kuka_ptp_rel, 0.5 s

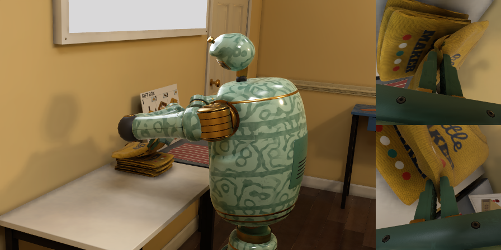R joints 84 70 -87 128 -145 62 -30, 507 -241 133, 59 26 -76, 81 -21 55, 7. L joints 87 3 -90 101 71 -103 54, 500 -102 133, 61 -19 -77, 79 27 56, 7. Torso joints 281. Base. Camera -459 1536 685, 42 -87 -23, -89 -45 4

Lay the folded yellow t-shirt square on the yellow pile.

R: PTP_REL {A1 -0.77, A2 -0.12, A3 -3.01, A4 2.52, A5 -7.32, A6 3.20, A7 -4.40}
R: GRIP(7.0)
L: PTP_REL {A1 0.22, A2 -1.62, A3 -3.40, A4 0.38, A5 1.73, A6 -3.10, A7 -3.31}
L: GRIP(6.4)
